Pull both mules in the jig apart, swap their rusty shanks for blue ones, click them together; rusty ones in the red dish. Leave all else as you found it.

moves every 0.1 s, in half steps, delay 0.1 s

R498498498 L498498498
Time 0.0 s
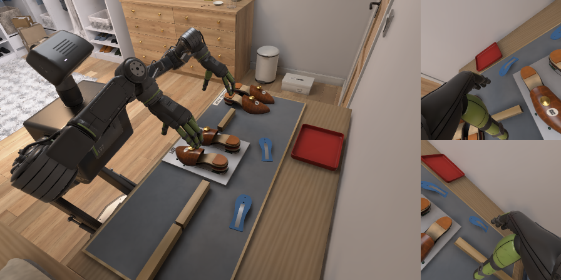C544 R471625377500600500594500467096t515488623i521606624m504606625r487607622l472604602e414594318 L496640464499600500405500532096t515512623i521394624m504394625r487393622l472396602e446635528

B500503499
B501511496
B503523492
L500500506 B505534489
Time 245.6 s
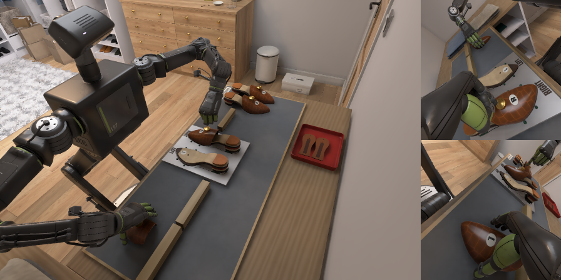C544 R429689339499600500542500591096t515490624i521603625m504603625r487603622l472601604e350629305 L486666442500600499545501589000t521456580i518454624m506457574r490460567l478461560e478626533

hold
hold
Rt500507501i500494500m500495500r500495500l500495502
hold
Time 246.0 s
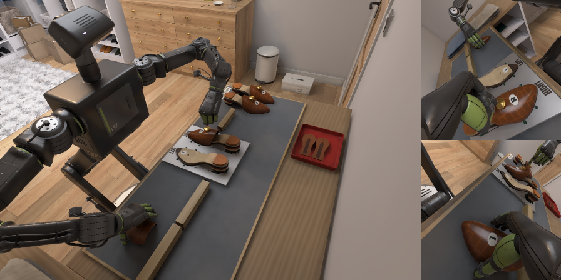C544 R428690339499600500542500591096t515491624i521603625m504603625r487603622l472601604e349629305 L486666442500600499545501589000t521456580i518454624m506457574r490460567l478461560e478626533

Ri500495500m500495500r500495500l500495502
Rt499504500i500495500m500495500r500495500l500494502
Ri500495500m500495500r500495500l499494501
Rt500503500i500495500m500495500r500495500l499496500
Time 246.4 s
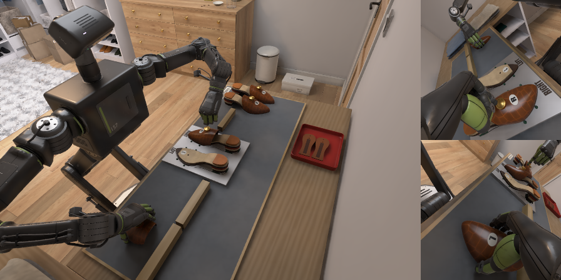C544 R428690339499600500542500591080t515499625i521593625m504595625r487595621l473587610e349629305 L486666442500600499545501589000t521456580i518454624m506457574r490460567l478461560e478626533

Rt500503500i500495500m500495500r500495500l499504499
Rt500498500i500495500m500495500r500495500
Ri500499500m500495500r500495500
Rt500507501i500498500m500499500r500495500
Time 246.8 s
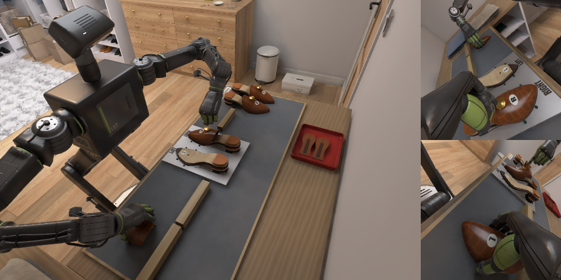C544 R428690339500600500542500591077t515497625i521589625m504590625r487589621l472590609e349629305 L486666442500600499545501589000t521456580i518454624m506457574r490460567l478461560e478626533

Rt501521501i500492501m500499500
Rt501532499i500486500m500496500r500497500l500499500
Rt501532498i499485499m500494499r500496500
Rt500530498i499484499m500493499l500499500
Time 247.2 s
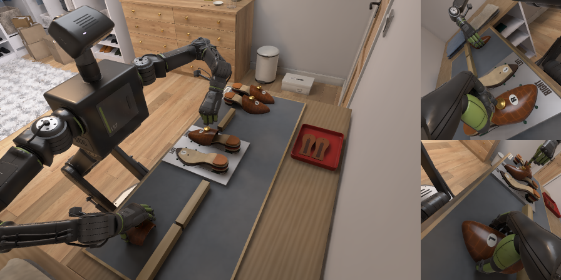C544 R428690339499600500542500591073t516501625i521589626m504591625r487589621l472589609e349629305 L486666442500600499545501589000t521456580i518454624m506457574r490460567l478461560e478626533

Rt500529498m500492499l500498501
hold
hold
Rr501495500l500501500
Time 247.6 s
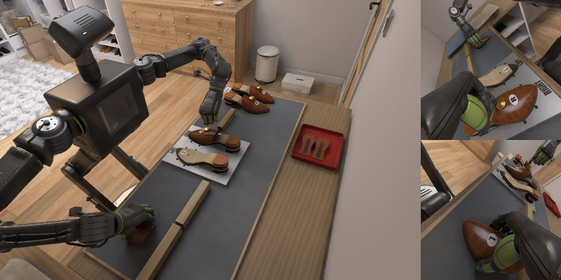C544 R428690339499600500542500591073t516502625i521589625m504590625r487589621l472588610e349629305 L486666442500600499545501589000t521456580i518454624m506457574r490460567l478461560e478626533

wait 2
Rt499529499
hold
R500498500
R500492500
R500486500
R500482502
R500482502t499529498i500484500
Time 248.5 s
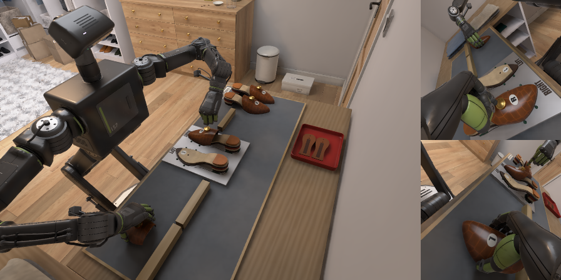C544 R429688339499600500542500591073t516502625i521589625m504590625r487589621l472588610e349629305 L486666442500600499545501589000t521456580i518454624m506457574r490460567l478461560e478626533

R498488500
hold
hold
hold
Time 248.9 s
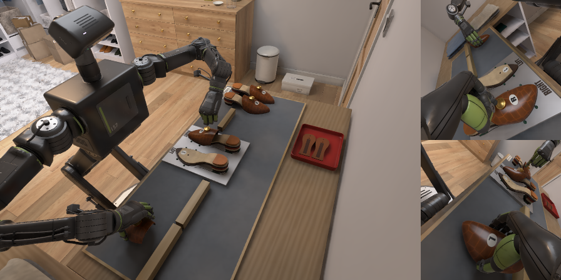C544 R428686339499600500542500591073t515502625i521589626m504590625r487589621l472588610e349629305 L486666442500600499545501589000t521456580i518454624m506457574r490460567l478461560e478626533

R500478502 L502486504
R502456506 L508474508502496500500
R511444525 L525482519502486502500
R520444549 L544496532504478504500
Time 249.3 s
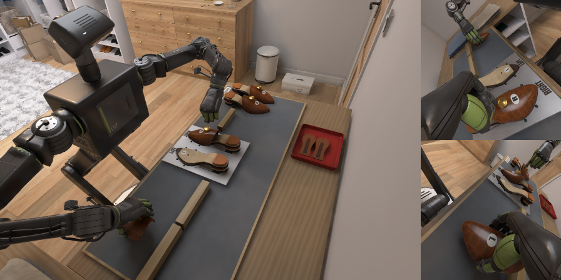C544 R430679341500600500542500591073t515502625i521589626m504590625r487589621l472588610e350628305 L489662444500600500541500591000t521456580i518454624m506457574r490460567l478461560e477625534

R532462575e551492487 L560504543504470506500
R540484590 L566506547506468506500
R545496596 L566508547506466506500
R545498596 L566506545506466504500
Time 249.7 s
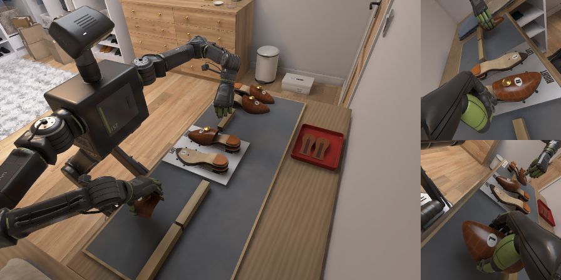C544 R438674359499600500542501591073t515502625i521589626m504590625r487589621l472588610e364627303 L502664454495600503519498598000t521456580i518454624m506457574r490460567l478461560e473626537

R543498596 L566506547506466504500
R541498594500498498500e601496509 L564508547506468506500
R541498594e605490517 L560516543506468506500
R543498596 L554526537504472504500e498498504
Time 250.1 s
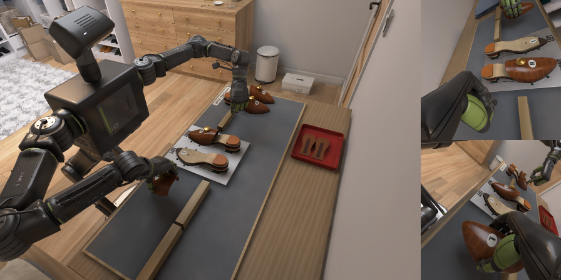C544 R448674379500600499541501591073t515502625i521589626m504590625r487589621l472588610e387627305 L516666464489599505494494600000t521456580i518454624m506457574r490460567l478461560e472627539

R543498596 L533534524504482502500
R543496594 L515534511502492500500
R539500592 L500524502
R541498592 L498504500
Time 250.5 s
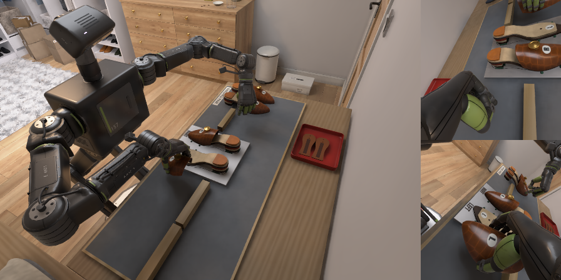C544 R457674397499600499541501591073t515502625i521589626m504590625r487589621l472588610e405625311 L521673467487599506486492599000t521456580i518454624m506457574r490460567l478461560e472626539

R538506586
R532516575
R520530547
R507536520
